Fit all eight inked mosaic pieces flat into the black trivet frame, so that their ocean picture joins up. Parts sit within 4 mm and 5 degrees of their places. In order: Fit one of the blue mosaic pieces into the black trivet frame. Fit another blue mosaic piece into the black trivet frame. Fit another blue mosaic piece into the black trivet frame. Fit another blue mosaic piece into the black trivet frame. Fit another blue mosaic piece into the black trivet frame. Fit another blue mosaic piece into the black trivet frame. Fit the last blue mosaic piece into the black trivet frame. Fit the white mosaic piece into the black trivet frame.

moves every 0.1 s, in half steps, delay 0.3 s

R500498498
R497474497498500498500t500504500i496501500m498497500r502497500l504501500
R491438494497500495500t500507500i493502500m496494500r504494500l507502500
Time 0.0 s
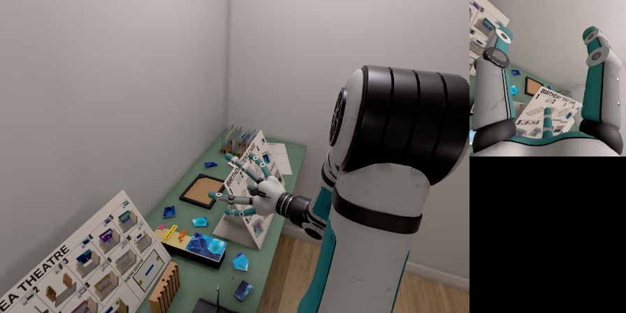C533 R505619402424511564565509575158t500410647i585472647m553573647r447573647l415472647e538526308

R476422487492502488500t500510500i491503500m494492500r506492500l509503500
R455428480486502479500t500510500i491503500m494492500r506492500l509503500
R441434477483502474500t500508500i490503500m494492500r506492500l510503500
R436450476481502472500t500506500i490503500m494492500r506492500l510503500
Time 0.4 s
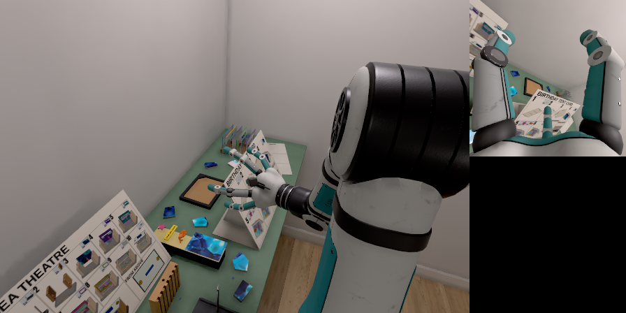C533 R504611401425515564566509575152t500416647i580474647m550568647r450568647l420474647e535524301

R434466474480502471500t500505500i490504500m494491500r506491500l510504500
R434476474478502469500t500506500i490504500m494491500r506491500l510504500
R438480477480502471500t500507500i490504500m494491500r507491500l510504500
R445486482481502474500t500507500i490503500m493491500r507491500l511503500
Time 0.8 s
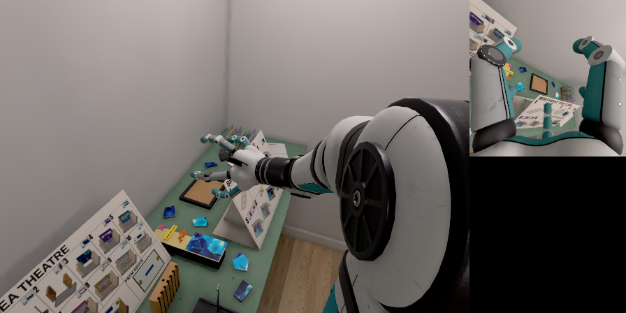C533 R490600396431537562568505573129t500426647i568478647m542558647r458558647l432478647e529520275

R450492483481500475500t500508500i489503500m493491500r507491500l511503500
R450494483480500477500t500508500i489503500m493491500r507491500l511503500
R449496481482502478500t500509500i495501500m497496500r503496500l505502500
R445496478480502477500t500508500i495502500m497496500r503496500l505502500
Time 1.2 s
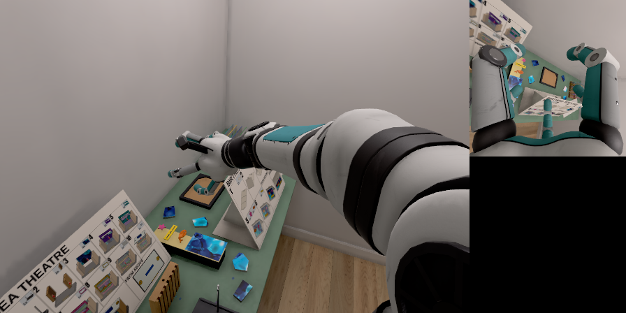C533 R477597391442559556570501571105t500435647i556482647m534547647r466547647l445482647e532522264

R442496475479500475500t500509500
R438498475477500475500t500505500
R431498471475500472500t500505500
R415498457471500471500t500504499i494502499m496495499r504495499l506502499
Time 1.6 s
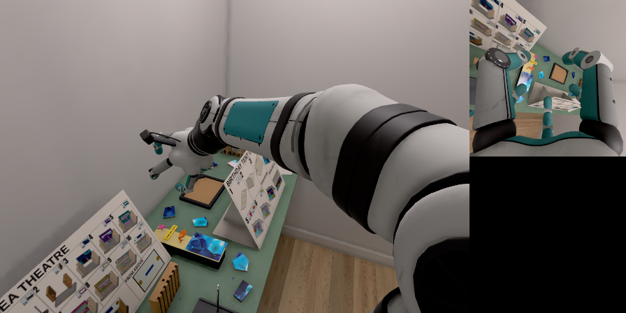C533 R466596387454575547571499571087t500445647i548484647m530540647r471540647l453485647e534521267

R402496440473498474500t500502500i499500500m499499500r500499500l500500499
R398498429477498483500t500501500l499500500
R408498423485496495500i502499500
R424498425489496502500m501501500
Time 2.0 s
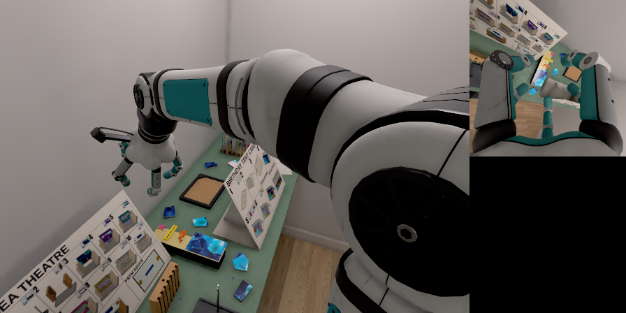C533 R449596378472591531570497571078t500452647i544486647m527537647r473537647l457486647e529520278

R446496437493498505500
R473498466
R494500489499498504500
hold
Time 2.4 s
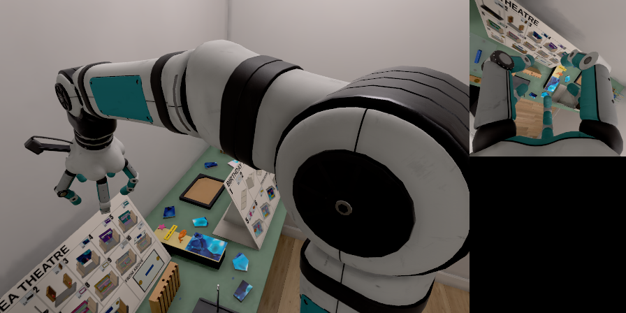C533 R430596362476595521568501573079t500452647i545485647m528538647r472538647l455486647e523521284

R504498501
hold
R502498500500500500500
R504496499
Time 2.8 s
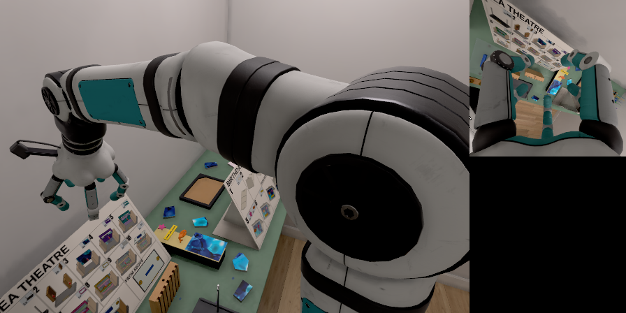C533 R427596360475595520568502573079t500452647i545485647m528538647r472538647l455486647e522521284

hold
hold
hold
hold
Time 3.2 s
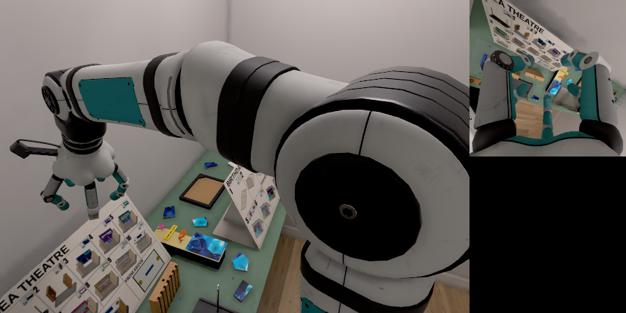C533 R427596360475595520568502573079t500452647i545485647m528538647r472538647l455486647e522521284

B501498501
B502494504
B504489507
B506484510
B508479513
B509475515
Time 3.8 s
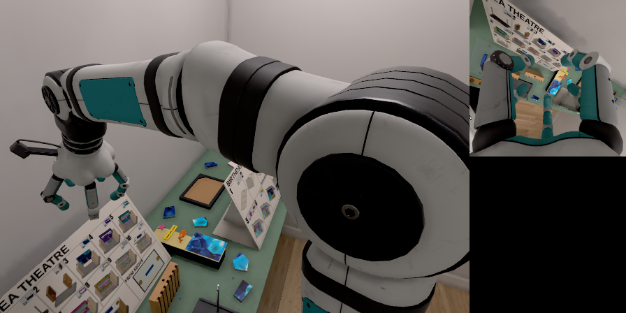C533 R428596360475595520567502574079t500452647i545485647m528538647r472538647l455486647e523521285

B511470518
R502498500 B513466522
B515462525
B517458527
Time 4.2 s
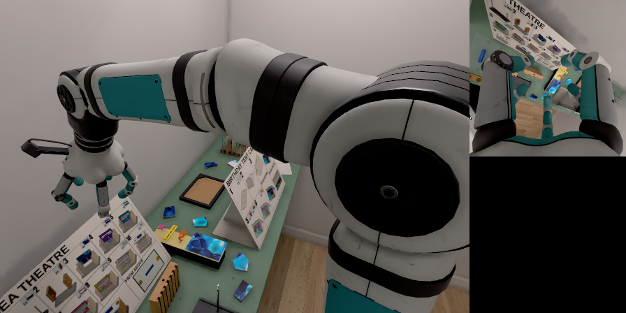C533 R432596361474595519565502576079t500452647i545485647m528538647r472538647l455486647e530521289

B519453529
B520450531
B521447533
B522444535
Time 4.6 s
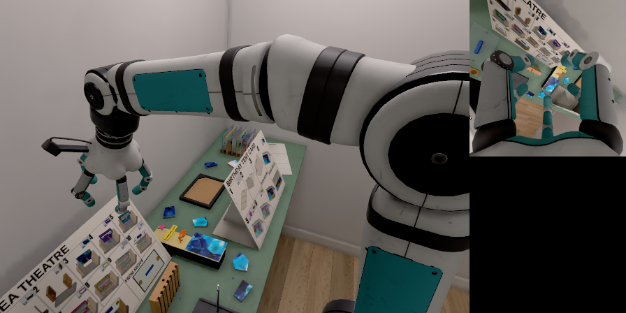C533 R439596364472595517559502581079t500452647i545485647m528538647r472538647l455486647e542521299

B524441537
B525438539
B526436541
B527434542
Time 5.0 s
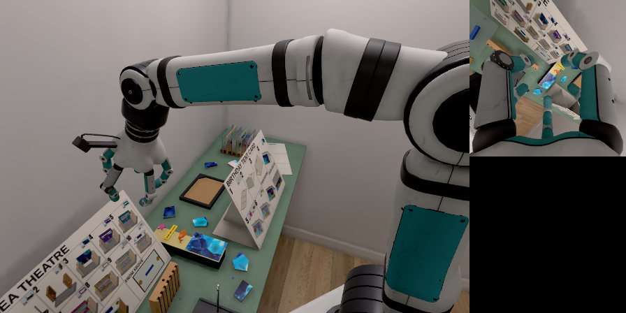C533 R449596369471595515551502586079t500452647i545485647m528538647r472538647l455486647e558521315

B527433542
B528432543
B528431544
B528430544
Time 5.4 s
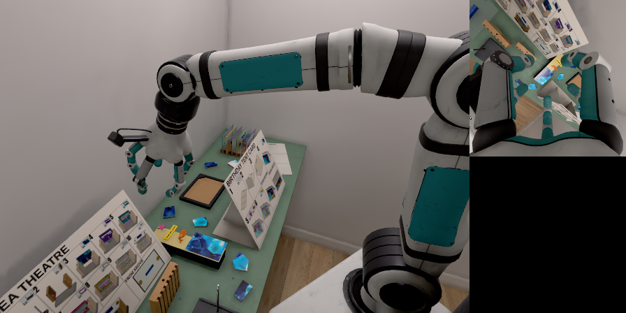C533 R461596376469595511540502592079t500452647i545485647m528538647r472538647l455486647e575521336

B528430544
B529431544
B529431544
B528432544
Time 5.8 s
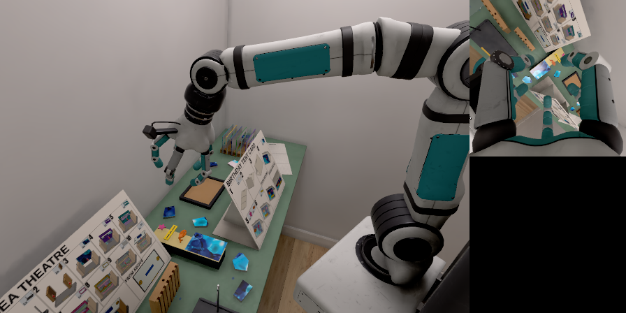C533 R472596386468595507528502596079t500452647i545485647m528538647r472538647l455486647e590521361

B527433543
B527434541
B526436540
B525438539
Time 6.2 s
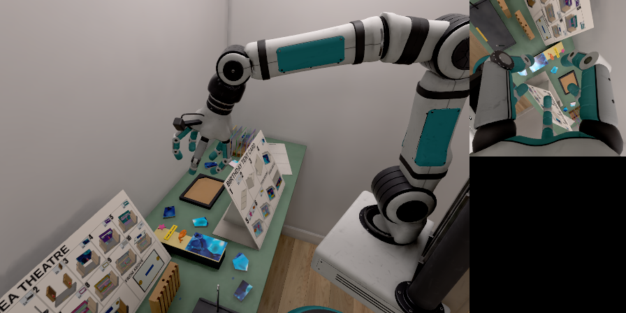C533 R481596397468595503515502599079t500452647i545485647m528538647r472538647l455486647e602521387

B524441537
B523444536
B521447534
B519450531
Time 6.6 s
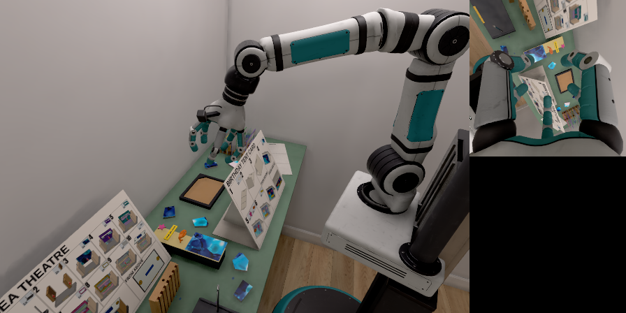C533 R489596408467595499503502600079t500452647i545485647m528538647r472538647l455486647e610521414

B518454529
B517457527
B515461525
B513466522
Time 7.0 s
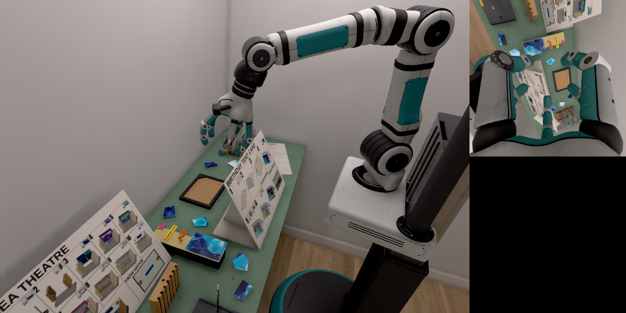C533 R495596418468595495492502600079t500452647i545485647m528538647r472538647l455486647e614521436

B511470519
B510474516
B508479513
B506485510
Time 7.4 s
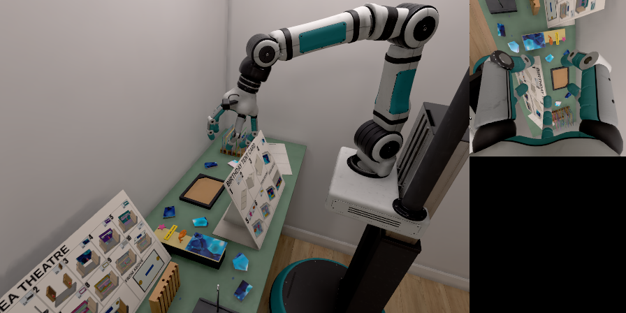C533 R498596426468595493485503599079t500452647i545485647m528538647r472538647l455486647e616521452

B504489507
B502494503
hold
hold
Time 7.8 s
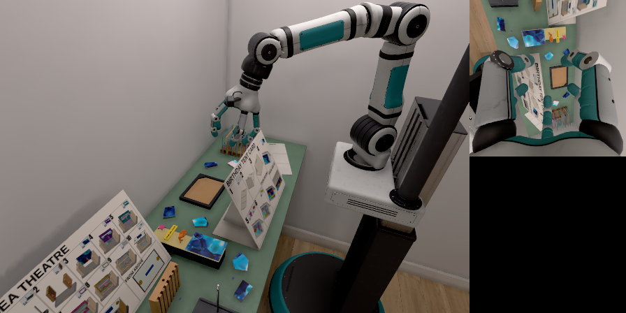C533 R499596430469595491481503598079t500452647i545485647m528538647r472538647l455486647e616521461

hold
hold
hold
R502502502
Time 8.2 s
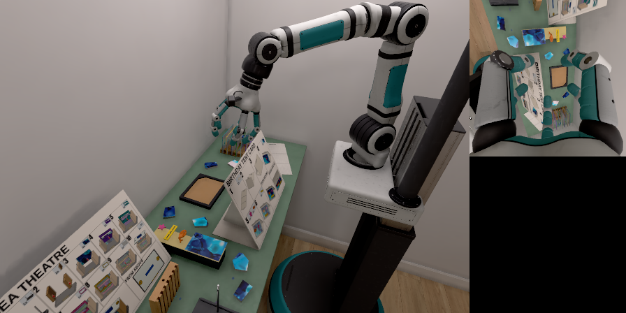C533 R500596430469595491480502598079t500452647i545485647m528538647r472538647l455486647e616521463

R502512500e498514500
R502528500e500532500
R503542503e500544500
R502550502e498544500
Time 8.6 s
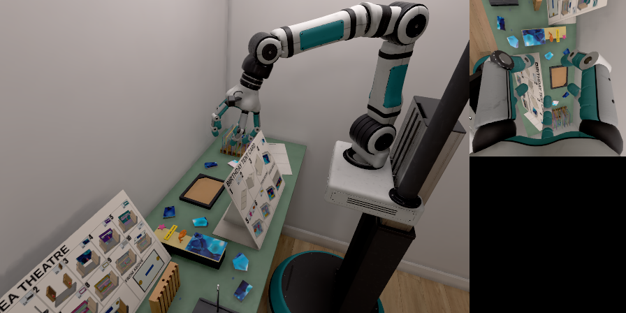C533 R500596431469595491480503598079t500452647i545485647m528538647r472538647l455486647e616521463

R502548502e498542500
R502544500e498542500
R504540501e500542500
R503538503e500542500
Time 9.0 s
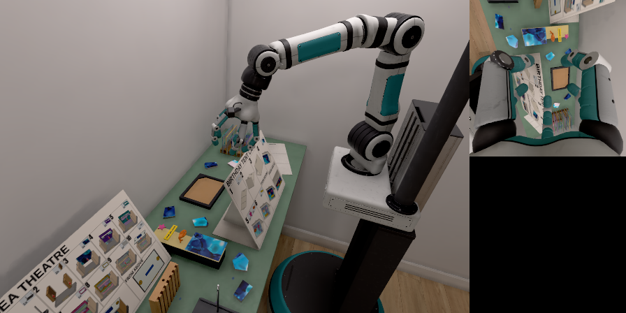C533 R500605431469595491480502598079t500452647i545485647m528538647r472538647l455486647e616529463

R503538503e500542500
R502530502e500542500
R502516500e500532500
hold
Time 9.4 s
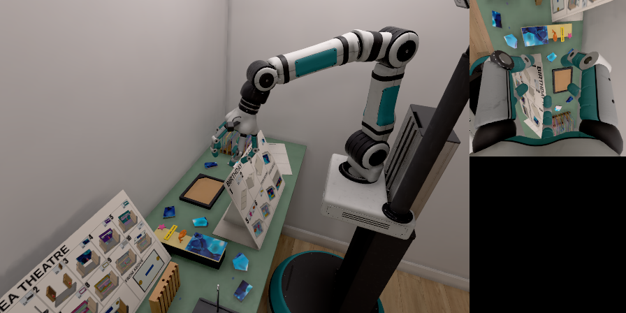C533 R500615430469595491480502598079t500452647i545485647m528538647r472538647l455486647e616538463

hold
hold
hold
R503500497
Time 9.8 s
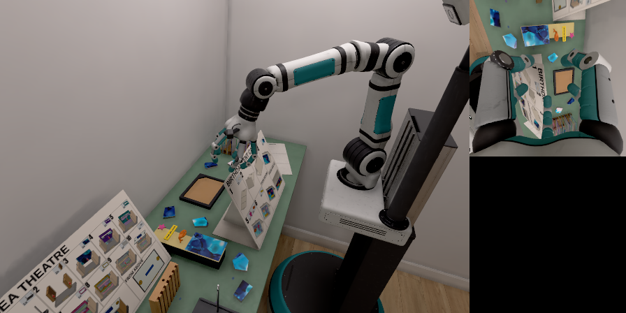C533 R500619430469595491480502598079t500452647i545485647m528538647r472538647l455486647e617544463

R511500470498498500500
R520500437496498499500
R529500412495498497500
R534502399493496494500
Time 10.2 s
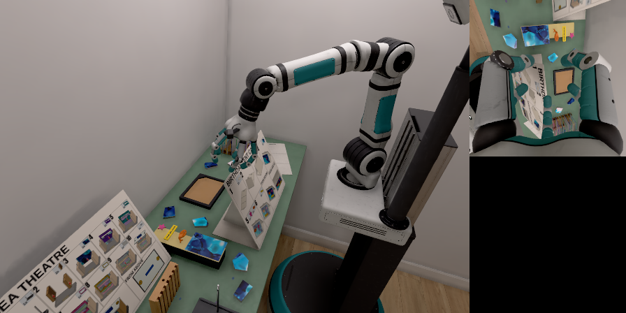C533 R500619430469595491480503598079t500452647i545485647m528538647r472538647l455486647e617544463

R535510395496496491500
R535522395498496489500
R531542402501496486500
R527558412501496484500
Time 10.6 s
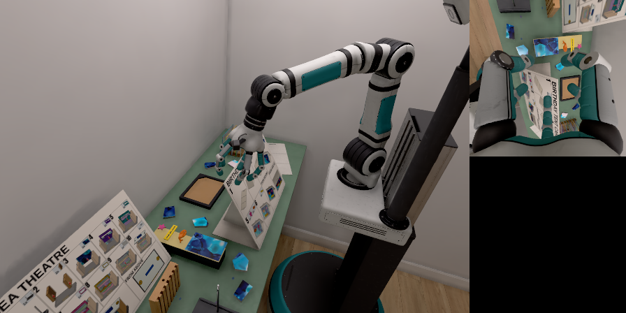C533 R505620412471595488479506597079t500452647i545485647m528538647r472538647l455486647e615544461

R521580429503496484500
R514594444507496485500
R507604465509496486500
R502610480509498486500
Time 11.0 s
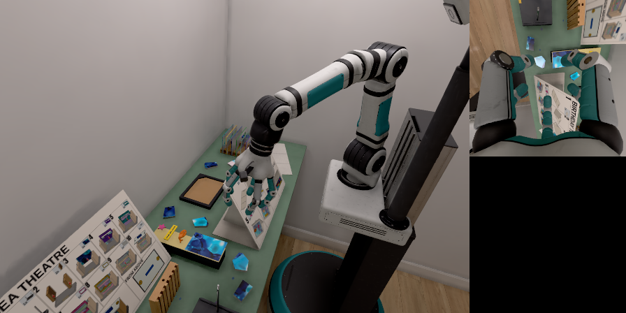C533 R512628391481597488477507597079t500452647i545485647m528538647r472538647l455486647e607546453

R500612492507498487500
R500612498506498489500
R502612502506500491500
R502608502506500493500
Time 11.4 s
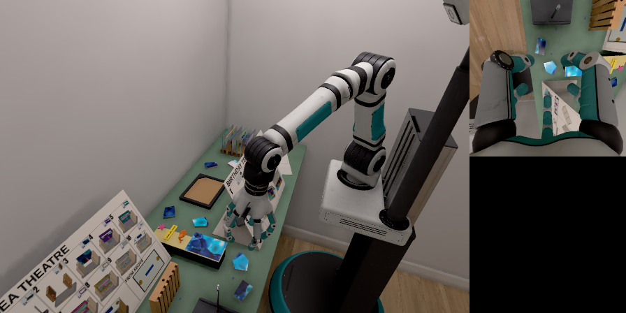C533 R514651382492600495475503597079t500452647i545485647m528538647r472538647l455486647e595552443

R502590502
R502568502
R503536503
hold
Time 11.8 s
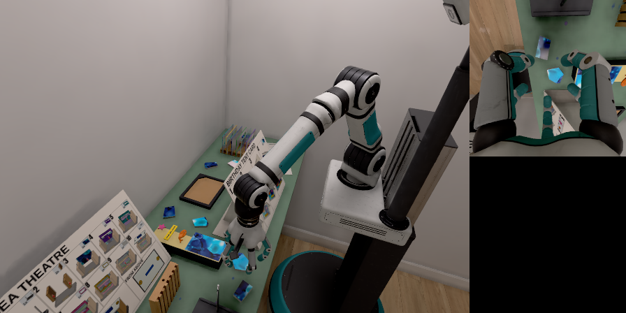C533 R513675382500600500475500597079t500452647i545485647m528538647r472538647l455486647e584560435

hold
hold
hold
hold
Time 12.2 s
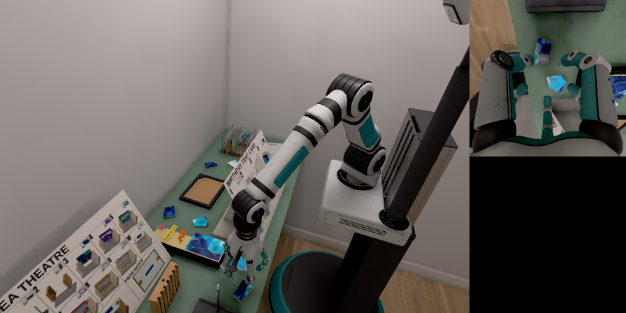C533 R514685382500600500475500597079t500452647i545485647m528538647r472538647l455486647e580563432

hold
R507508495489500514500i501500500m500501500r500501500
R511520488480498528500
R516532483474496535500
R517538479475494533500
R510538480497494503500
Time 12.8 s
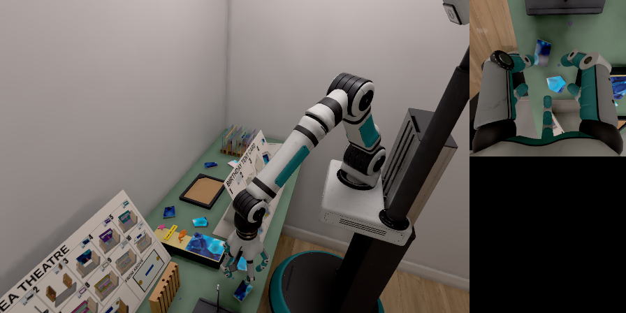C533 R513686381496600497475502597079t500452647i545485647m528539647r472538647l455486647e582562433

R502532482522496474500
R495528485528498465500
R496524491520498472500
R498512498511500486500
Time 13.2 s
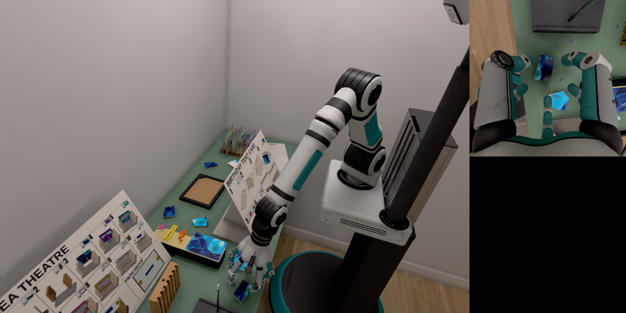C533 R516693377480597484470509595080t500452647i546485647m528539647r472539647l455486647e584561432

hold
R503496503500500500500
hold
R502498500
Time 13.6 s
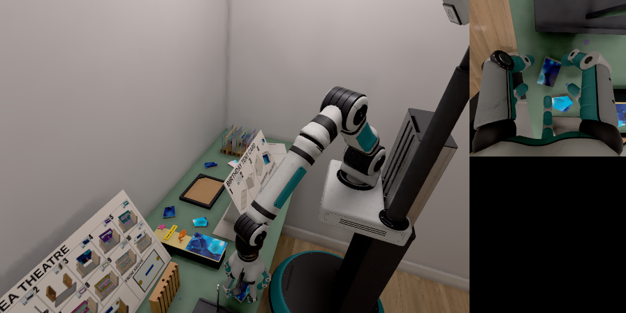C533 R515699375500600500470500595080t500452647i546485647m528539647r472539647l455486647e576570425

hold
hold
hold
R500508500500498500500t500504500i497501500m498496500r502497500l504501500
R500518500t500505500i495501500m497495500r503495500l505501500
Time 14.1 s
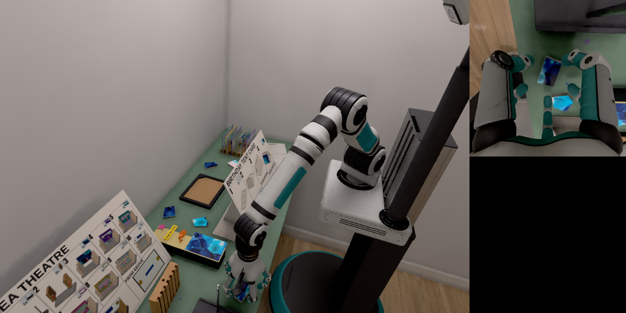C533 R515698375500600500470500595080t500452647i546485647m528539647r472539647l455486647e576570425

R500522500t500505500r503495500l505501500
R500518502t500506500i495502500m497495500r503495500l505501500
R502512502t500505500i495502500m497495500r504495500l505502500
R502506500t500506500i495502500m497495500r504495500l505502500
Rt500506500i495502500m496496500r504495500l505502500
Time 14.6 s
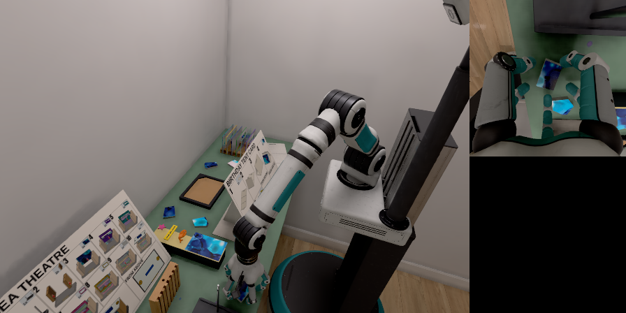C533 R515702374500600500469500595071t500457647i542486647m526535647r474535647l459487647e575572424

R502500500t500505500i495502500m496496500r504495500l505502500
Rt500506500i499500500m496496500r501499500l505502500
Rt500505500m497495500l505502500
Rt500505500m497495500l505501500
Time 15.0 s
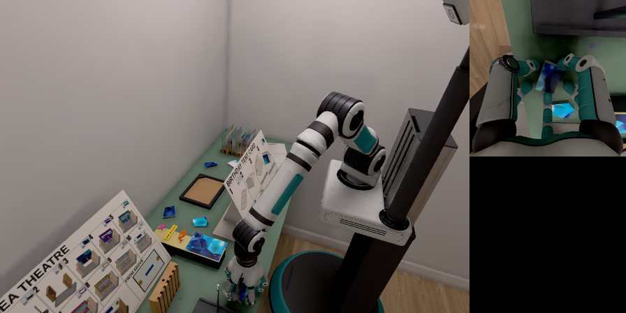C533 R515704374500600500469500595058t500464647i537488647m522530647r478530647l464489647e574573423

Rt500505500m497495500l505501500
Rt500505500m497495500l505501500
Rt500506500m496495500l505502500
Rt500500499m496495499l506502499
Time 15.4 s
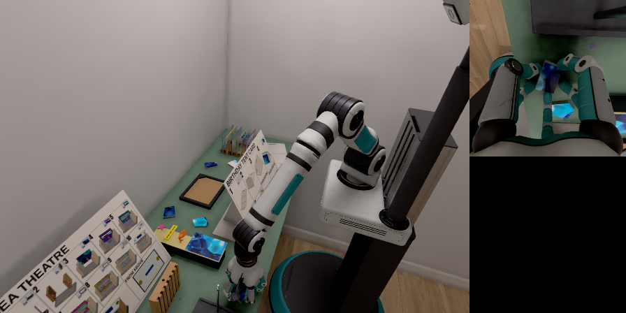C533 R515704374500600500469500595049t500471647i537488647m518525647r478530647l470491647e574573423

Rt500503498i496501499m498497498r503495498l504501498
Rt500507496i491503497m495493495r506491496l507503496
Rt500510496i487505496m492490494r509488495l511504494
Rt500508497i488504496m493491495r508490496l509504496
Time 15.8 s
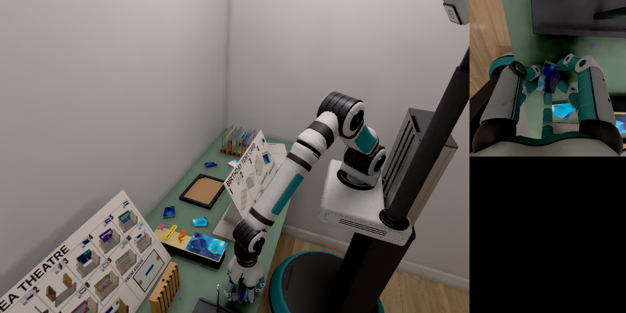C533 R515704374500600500469500595044t500473647i537488647m515521648r478530647l474491647e574573423

Rt500505498i492503497m495494496r506493497l504503498
Ri495502498m497496498l504503498
Rt500503499i493502498m496495497r506493497l506504497
Rt500504499i492503498m495493497r507492497l507504497
Rt500505498i491503497m494492496r507491496l508505496
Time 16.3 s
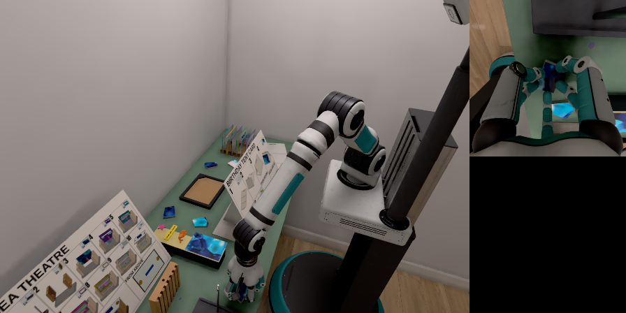C533 R515703374500600500469500595035t500479645i533489646m513518645r480526646l478491645e574573423

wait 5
R502502502
hold
hold
R502500502
hold
hold
R503498503
R506492501
R506488499t500504498i492503497m495494496r507493496l507505496
R509478498t500502499i494502498m496495497r506494498l505504498
R511472498
R510472500
R508476500
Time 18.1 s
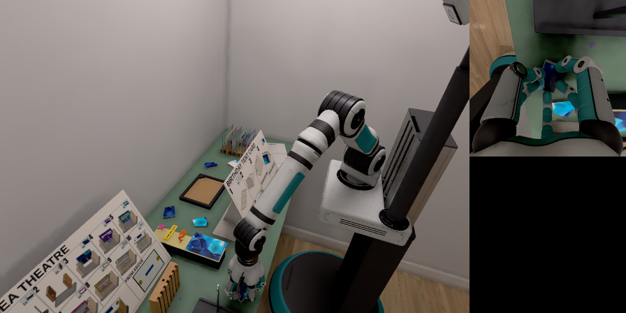C533 R515702374500600500469500595035t500479645i533489646m514518646r480526646l479491645e575572424

R506484499
hold
hold
hold
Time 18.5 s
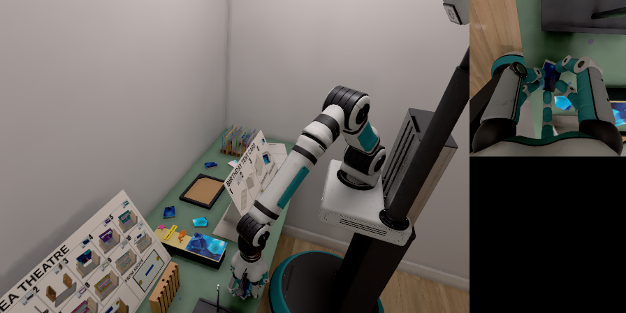C533 R517697374500600500469500595035t500479645i533489646m514518646r480526646l479491646e577569425

R502460502
R502422502498496502500
R502394502495482505500t500503499i493503498r506494497l505504497
R503384503494470509500t500502499i494503498r505494497l504504497
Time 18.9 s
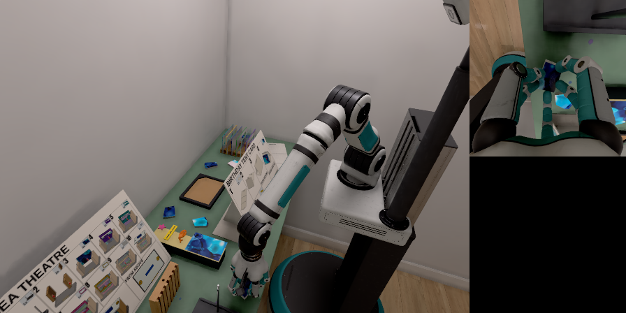C533 R517696374500600500469500595035t500479645i533489646m514518646r480526646l479491646e578569425

R503376503494462511500t500503499i493503498r506494497l505504497
R499378504495454513500t500503498i492503497m494493496r506493496l506504496
R481390523496448518500t500504498i491504497m494492495r507492496l507505496
R460408545496444520500t500505498i490504497m493492495r508491496l508505496
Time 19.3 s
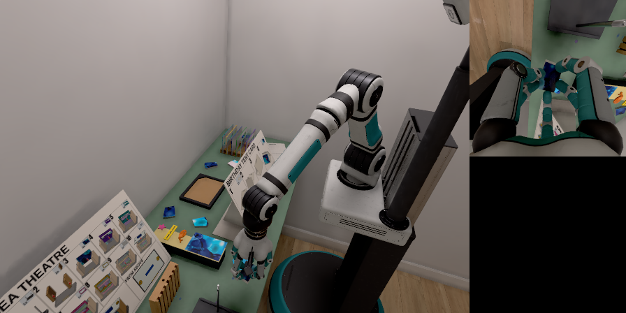C533 R517673374495600496455502589035t500479645i533489646m514518646r480526646l479491645e586560432

R439440567499440522500
R424470580505436526500i490504496
R417488585511434527500
R416496587515432528500
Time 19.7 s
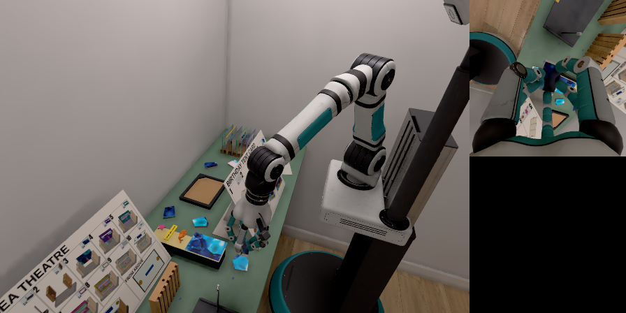C533 R511651380485598489424496565035t500479645i533489646m514518646r480526646l479491645e596552443

R416498587519430526500
R416498587525428526500
R414498586528426522500
R418500589531426517500
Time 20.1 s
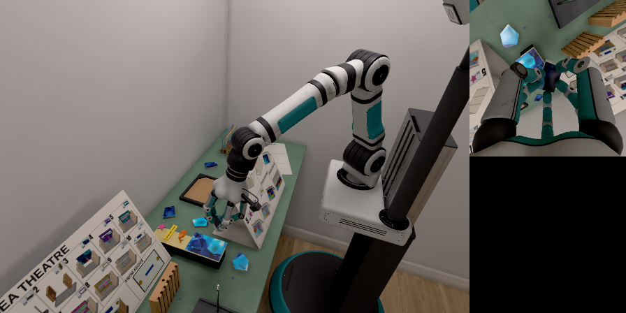C533 R492649398473595486405476520035t500480645i533489646m514518646r480526646l479491645e595550449

R425498594534428515500
R436498601536428514500
R452498609537428510500
R467498616538428506500
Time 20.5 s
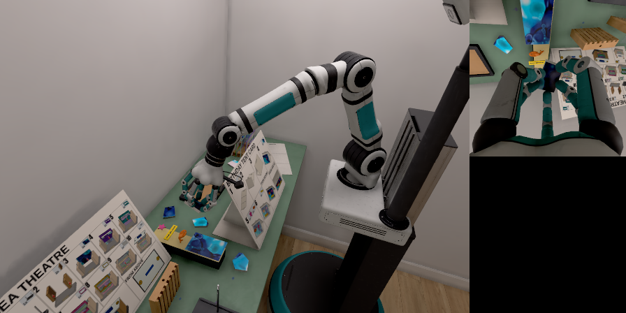C533 R474649417466593488414465462035t500480645i533489646m514518646r480526646l479491645e587553453

R477496618535428501500
R483496619534430495500
R484498621531432488500
R484498621528434485500
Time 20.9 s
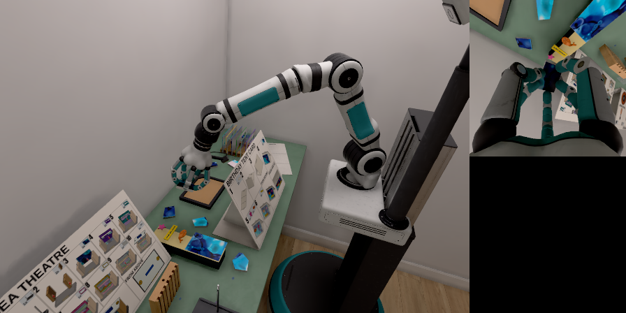C533 R464649441466594495450477416035t500480645i533489646m514518646r480526646l479491645e581556458

R485506619522436482500
R488518616518438481500
R490550596512442480500
R491580570508448479500
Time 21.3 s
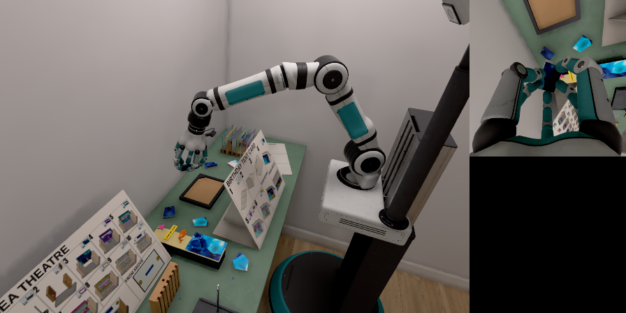C533 R460649467476597500497499400035t500480645i533489646m514518646r480526646l479491645e574559465

R496604538504452480500
R499614514501458484500
R502618500501470488500
R502614498500482492500
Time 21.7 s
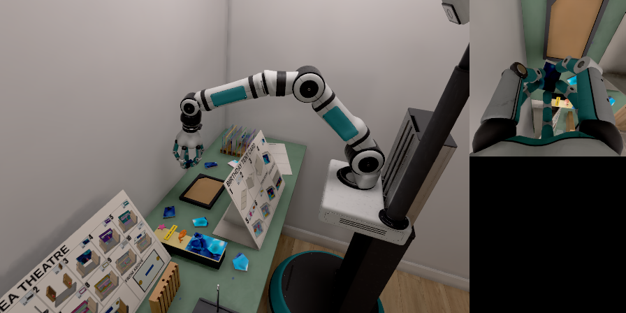C533 R457663485491600500538504408035t500480645i533489646m514518646r480526646l479491645e562570473

R502596500499492496500
R504574501
R504540501
hold
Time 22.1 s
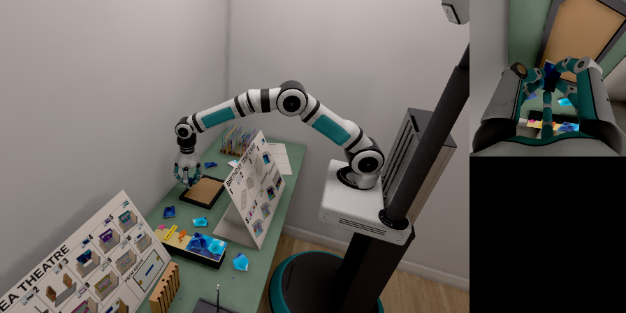C533 R458688486501600499556499417035t500480645i533489646m514518646r480526646l479491645e551583474

Rt500503498i491503497m494493496r507492496l506505497
Rt500502499i494502498m496495497r505495497l504504498
hold
hold
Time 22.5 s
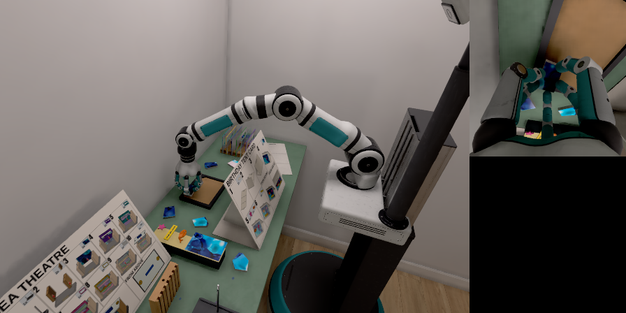C533 R458696486501600499556499417035t500480645i533489646m514518646r480526646l479491645e549588475

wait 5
R504500501
R504504501502500500500
R502510500
R502512500
